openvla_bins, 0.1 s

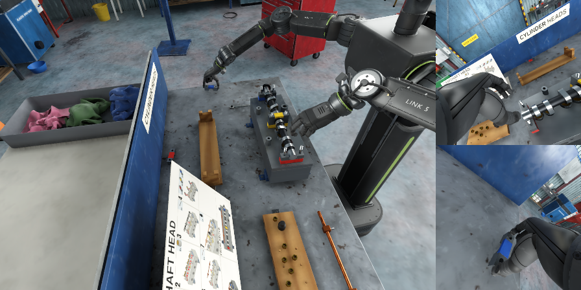R -37 -322 1306, 8 68 73, -98 -9 20, 47, tips 12 -1 105, 13 80 106, 5 38 53, -9 34 48, -18 34 43. L 250 -44 702, -3 52 86, 98 -15 13, 36, tips 12 -15 104, 20 -64 105, 5 -64 105, -8 -34 56, -18 -33 50. Base. Camera 773, -9 -68 -73

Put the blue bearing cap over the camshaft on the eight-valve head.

128 128 128 128 128 128 100 128 128 128 128 128 128 128 128 128 128 128 128 128 128 128 128 128 128 128 128 128 115 128 128 128 128 128 128 128 128 128 128 128 128 128 128 128 120 141 122
